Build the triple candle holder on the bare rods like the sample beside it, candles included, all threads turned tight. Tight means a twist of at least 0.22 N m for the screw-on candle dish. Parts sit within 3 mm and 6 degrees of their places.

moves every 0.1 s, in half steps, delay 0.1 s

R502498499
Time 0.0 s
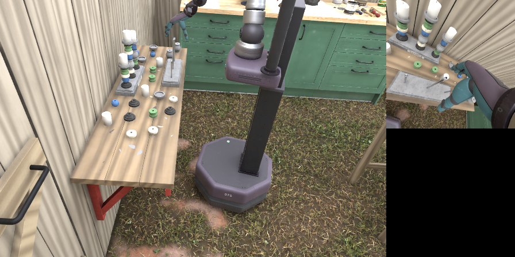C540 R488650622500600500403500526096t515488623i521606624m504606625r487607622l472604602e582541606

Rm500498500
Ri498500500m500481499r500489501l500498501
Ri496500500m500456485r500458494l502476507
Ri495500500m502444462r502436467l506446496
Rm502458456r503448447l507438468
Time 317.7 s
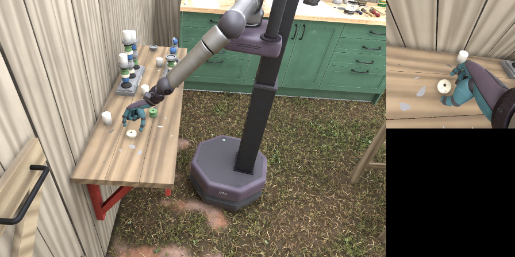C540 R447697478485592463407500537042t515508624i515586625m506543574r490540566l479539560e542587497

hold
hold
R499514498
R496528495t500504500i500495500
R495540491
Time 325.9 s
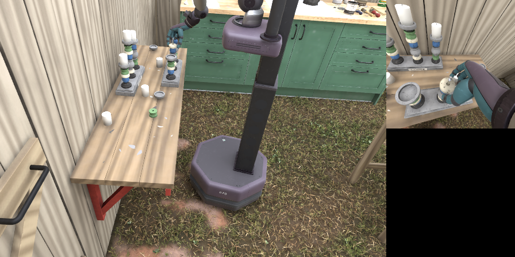C540 R484662621479591465415500552040t515509625i515584626m506544567r490541559l478541553e504536596

R503496501m500500506l500500503
R507484506t500501500m500500505r500500504l500500503
R509468512502496499500t500494500i500506500r500500502l500500502
R507452508504492499500i500507500m500500502r500500502
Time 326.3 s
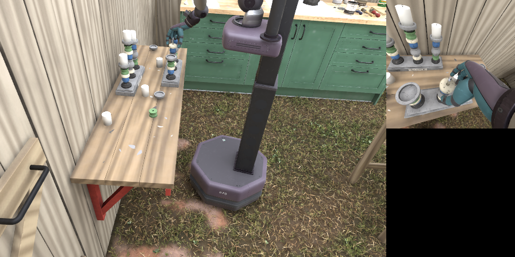C540 R484660621479592465415500552043t515507625i515586626m506544573r490541564l478540557e505534596

R502440495506486498500
R496442472506482498500r500500502l501500501
R490452450507478497500e539450446
R486474424509474496500e524466435
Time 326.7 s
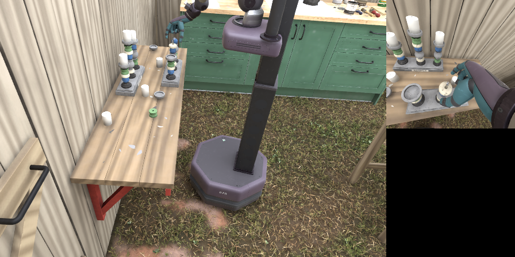C540 R484651619483593467411500545051t515502625i515592626m506544574r490541566l479540559e511526593

R484496403513470495500l500499501e511482427
R485520388515468494500e495500425
R486536379515468494500e481516417
R485552377516468496500e469534413
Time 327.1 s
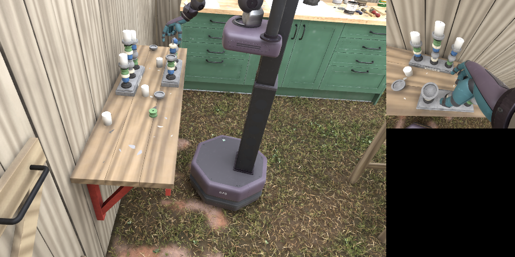C540 R481651603491596472404500529051t515502625i515592626m506544574r490541566l479539560e514522581

R485562382516466496500e464548407
R483570387516464498500e461562404
R482576391517464500500
R485582394517464500500
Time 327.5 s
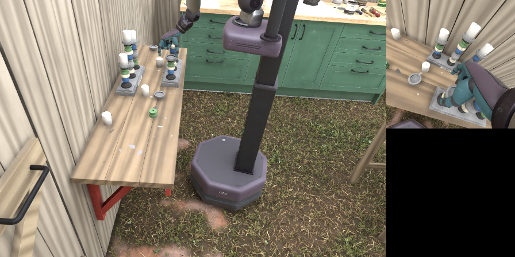C540 R478664580499598481400500506051t515502625i515592626m506544574r490541566l479539560e507532561

R487586398518466502500
R486590402518466502500e487590394
R484592408519466504500
R477594417517466504500
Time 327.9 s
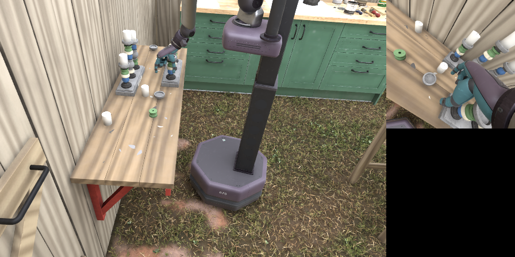C540 R475678565501600491401500488051t515502625i515592626m506544574r490541566l479539560e504543548

R471590430514468503500
R474578454510476503500
R482560475505484502500
R492534490
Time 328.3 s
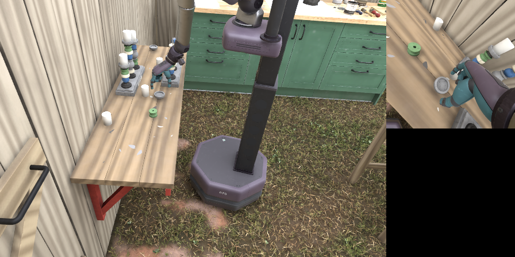C540 R470694554501600500405500470051t515502625i515592626m506544574r490541566l479539560e502561535

R499514496501498502500
hold
hold
hold
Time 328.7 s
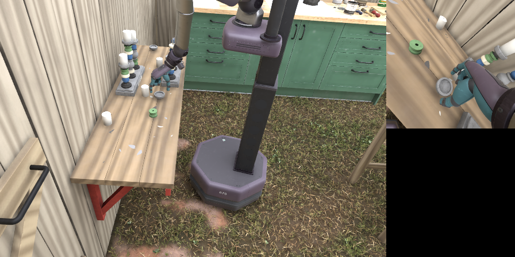C540 R470696553500600500405500469051t515502625i515592626m506544574r490541566l479539560e502563534

hold
hold
R501498504
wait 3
R501512504
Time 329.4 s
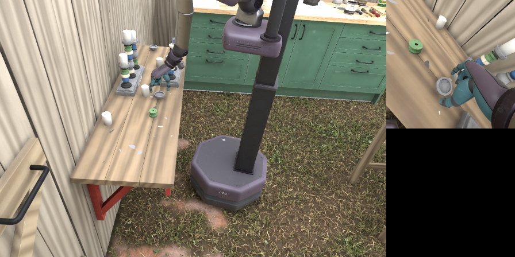C540 R470696554500600500405500469051t515502625i515592626m506544574r490541566l479539560e502563534

R501526504t500504500i500496500e495530493
R501536504
R501534504t500504500i500496500
R501522504t500504500i500496500
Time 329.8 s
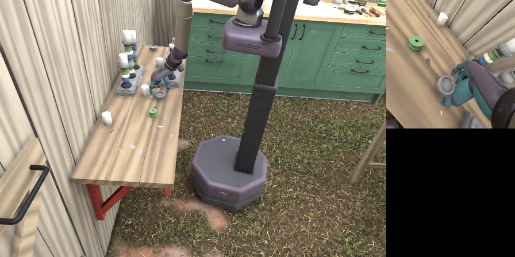C540 R470701554500600500405500469045t515506625i515588626m506544574r490541566l479539560e501568534

Rt500504500i500496500
Rt500504500i500496500
Rt500504500i500496500
Rt500504500i500496500
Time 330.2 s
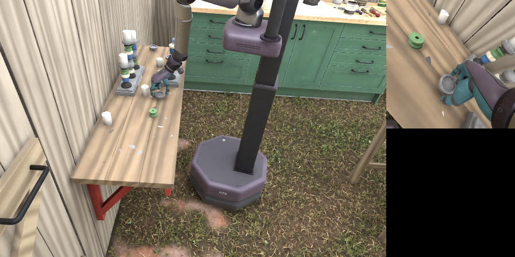C540 R470703554500600500405500469040t515509625i515584626m506544574r490541566l479539560e500570534

Ri500495500
Rt500503500i500495500
R503496501i501496500r500500499
R506482504500498500500t500510499i501490499m500500497r500500497l500501498
R511464511500496500500t501517498i502484498l501500497
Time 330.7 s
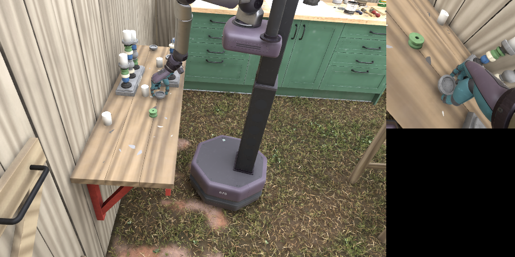C540 R470703554500600500405500469036t515512625i515581626m506544574r490541566l479539560e500570534

R514448527500490500500t501517498m500500497r500500497l501501497
R515442546500486500500t501519497i501482497m500500497r500500497l501501497
R499438565500480500500i501481497m500500497r500500497e486452553
R479438579500478500500m500500497r500500497l500500498e483454567
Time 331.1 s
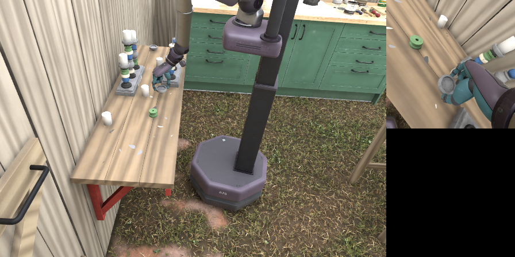C540 R471693561500600500408500462033t515514624i514580625m506544569r490541561l479540555e499561539

R458438591500476500500m500500497r500500497l500500498e479456581
R445436598500476500500e482456586
R444434607500476500500m500500497r500501497l500501498e484460587
R454434614500474500500e486470587
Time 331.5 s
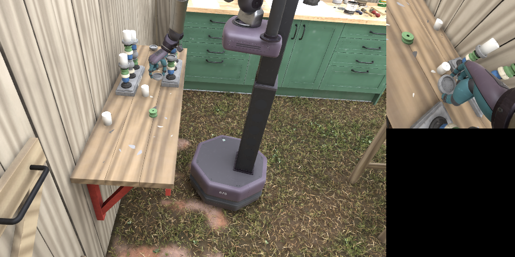C540 R463682577500600500414500449033t515514624i514580625m506544566r490541559l479540553e496554553

R473438620499474498500m500500497l500501498e487480584
R489438624499474498500m500501498r499501499e490486581
R509440625500474500500e491490578
R521440627500474500500
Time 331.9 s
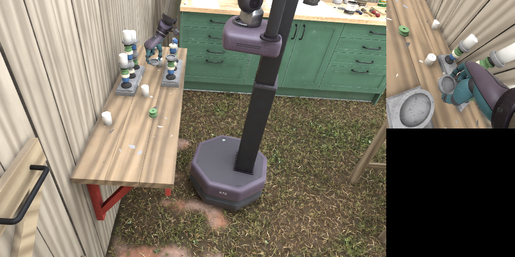C540 R459673595500600500422500437033t515514624i514580625m506545563r490542557l478541551e495551564

R531442625500476500500r500501499
R534442624500476500500
R538442622500476500500
R538442622500476500500
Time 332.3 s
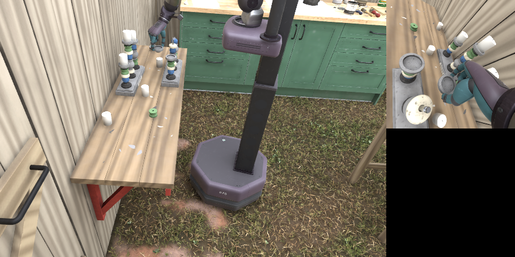C540 R464662619500600500434500425034t515514624i514580625m506545563r490543556l478541551e494549581

R542444621499476498500
R544448620500476500500e505514580
R547460611500478500500
R548472597500482500500
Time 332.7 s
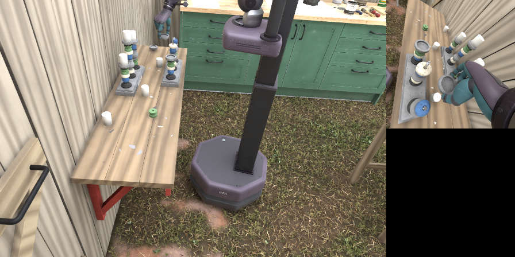C540 R471653640500600500445500417034t515514624i514580625m506545563r490543556l478541551e495550595

R542486572499486498500
R534494545
R520498520500496500500
hold
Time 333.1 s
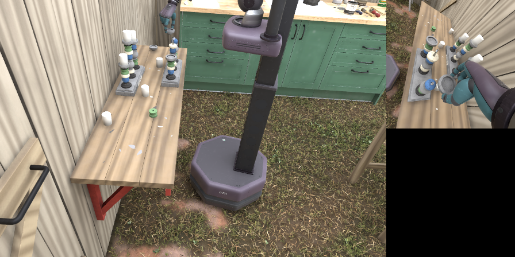C540 R477651649500600500450500413034t515514624i514580625m506545563r490543556l478541551e496552603

hold
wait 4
R501500497
hold
hold
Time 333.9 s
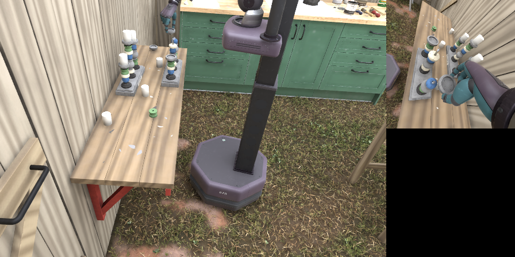C540 R477651649500600500450500413034t515514624i514580625m506545563r490543556l478541551e496552603

R514500492
R527500486
R535502480t500518497i503481497
R535506480
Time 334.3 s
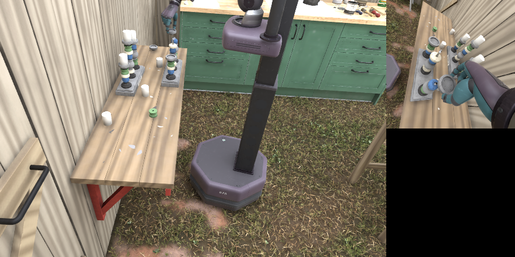C540 R480651647500600500450500413034t515514624i514580625m506545563r490543556l478541551e497551601

R527510486
R516512492
R507514497
R504516499
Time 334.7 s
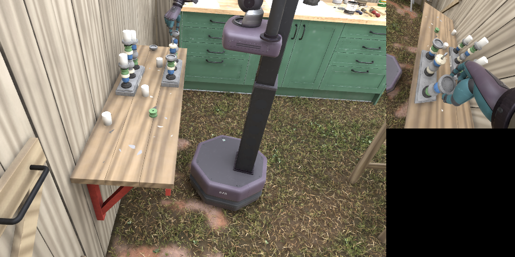C540 R483653646500600500450500413034t514514624i516580625m506545563r490543556l478541551e497550601

R503516501
R502512499
hold
hold
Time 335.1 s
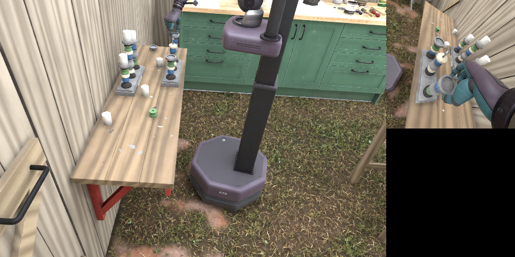C540 R484656646500600500450500413034t514513624i516579625m506545563r490543556l478541551e496552602

R504502499t503518498
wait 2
R504502499500530500500
R504500499500562500500
R504500499500600500500t504519498i501483498
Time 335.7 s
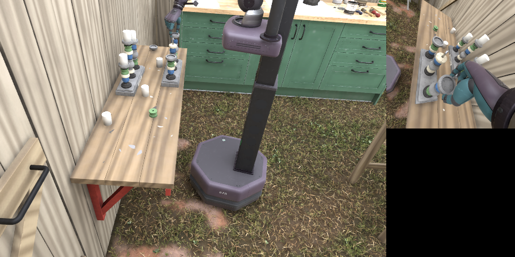C540 R484656646500600500443500418034t514513624i516578625m506545563r490543556l478541551e496552602

R506500498500622500500
R506500498500636500500e512454442
R506500498500640500500
R506500498500640500500
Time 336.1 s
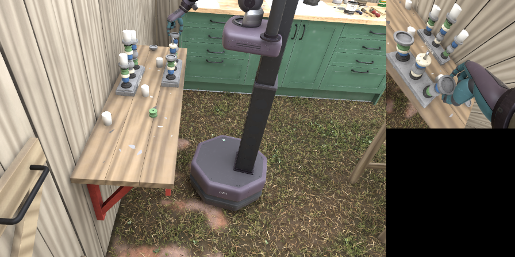C540 R484656646500600500401500484034t514512624i515578626m506545563r490543556l478541551e499543594

R507500495500642500500e511462400
R507500495500642500500e511468389
R507500495499642498500e515476387
R505500496499642498500
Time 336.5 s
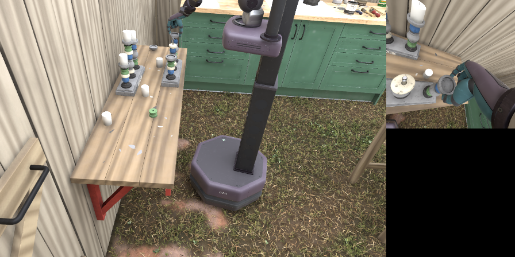C540 R485656646500600500422500562034t514513624i515578626m506545563r490543556l478541551e501536577

R505500496502642499500
R505500496502642499500
R502500495502642499500
R502500495500642500500
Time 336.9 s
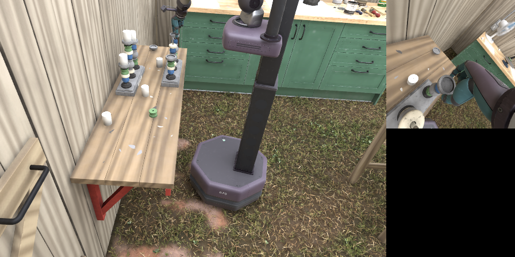C540 R485656646500600501494499600034t515512625i515578626m506545563r490543556l478541551e504535566

R502500493498642501500e478530515
R500500496498642501500
R500500496498642501500
R499502498497640499500
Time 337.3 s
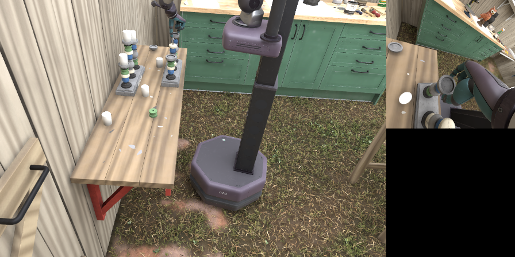C540 R485656645500600501570500571034t515512625i515578626m506545563r490543556l478541551e499541570

R499502498498640501500
R500502500498642501500
R500500500498640501500
R501500502498626501500
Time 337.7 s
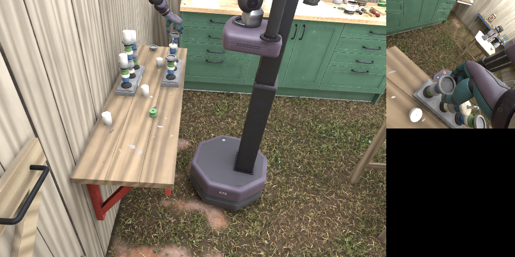C540 R485656645500600501600500497034t515512625i515578626m506545563r490543556l478541551e494550583

R501500502498604501500t503515498i501488498
R503500501498568501500t501505500i500496500
R503498503498528501500t500499500i500501500
R505498502498470501500t500497500i500503500
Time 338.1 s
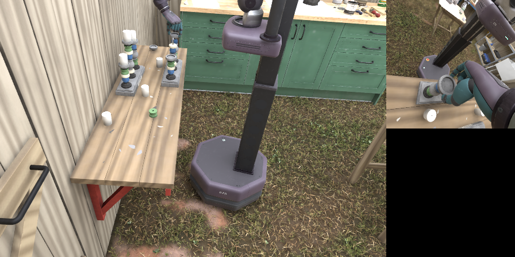C540 R485656645500600500588500452036t514511625i514579626m506545563r490543556l478541551e493553593

R503498503500420500500t501496500i501505500
R503498501500384500500t502494500i501508500m500499505r500500503l500500503
R503498501500368500500t501497500m500500506r500499504l500499503e512458414
R503498501500362500500t500499500i500503500m500500506r500497505l501498506
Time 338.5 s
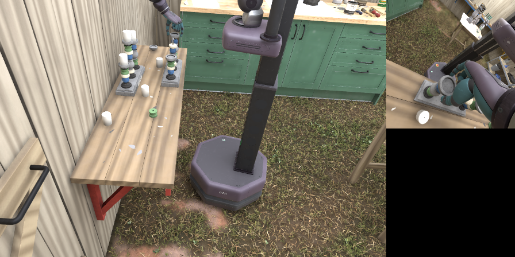C540 R485656645500600500600500506045t515505625i515587626m506544567r490542559l478541553e494549582

R503498501500360500500t500501500m500500506r500498506
R501498502502358499500m500499505l500500503
R501498502502358499500t500501500m500499504r500501503l500500502
R500498500502358499500r500500502l500500502
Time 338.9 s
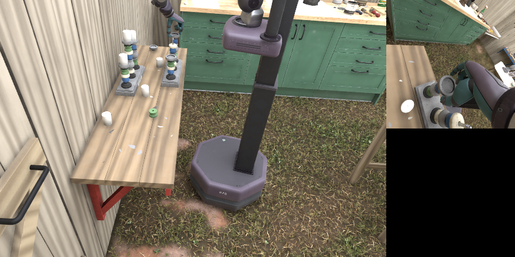C540 R485656646500600500562500578044t515506625i515587626m506544573r490540564l478540558e499540569

R500498500501360502500
R500498500501360502500
R502498499501360502500r500500501
R501500497500358500500e496500529
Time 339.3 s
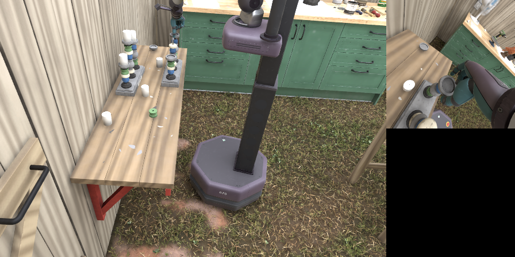C540 R485656646500600500494500600044t515507625i515587626m506543574r490540566l478540559e503535566

R503500497500360500500
R503500497498360501500
R506498498498360501500e481524597
R504498499499360503500
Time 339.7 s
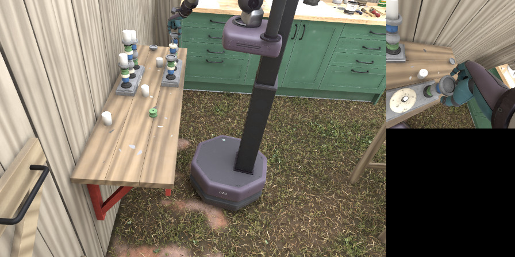C540 R484656645501600501422501563044t515507625i515587626m506543574r490540566l478540559e502536574

R504498500499360503500
R506498500496360501500e486544597
R507498502498360501500
R507500502497360499500
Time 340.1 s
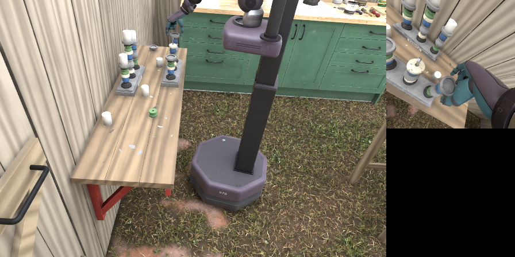C540 R484656645500600501401500485044t515507625i515587626m506543574r490540566l478540559e499541591

R504500500498360501500
R504498500497358499500
R504498500497360499500
R504498500499360498500e479554506
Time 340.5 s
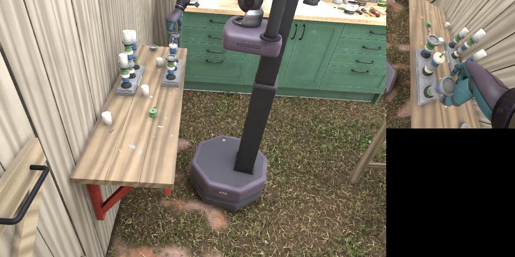C540 R485656645500600501455501411044t515507625i515587626m506543574r490540566l478540559e496551602

R504500500500362500500
R504498500500366500500
R503498501499376498500t500504500i500497500
R503500501499414498500
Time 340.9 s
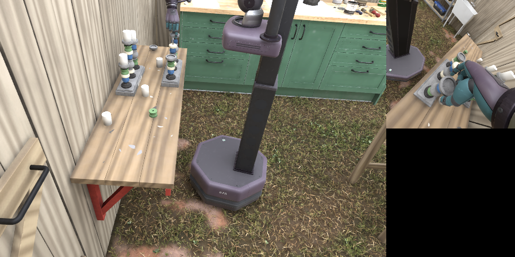C540 R485656645499600501524501403044t515507625i515587626m506543574r490540566l478540559e494557600

Ri500496500
Rt500503500i500496500
Rt500499500i500496500
Rt500498500i500496500
